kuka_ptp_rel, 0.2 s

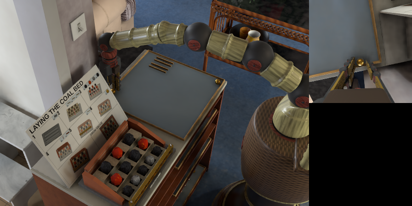R joints 6 62 12 41 0 64 -161, 849 -81 39, 0 0 -100, 42 91 0, 38. Torso joints 219. Base. Camera 297 1135 1369, 18 -65 -73, -96 -28 1

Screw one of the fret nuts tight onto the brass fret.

PTP_REL {A1 -0.01, A2 0.24, A3 0.09, A4 -0.07, A5 0.00, A6 -0.26, A7 0.01}
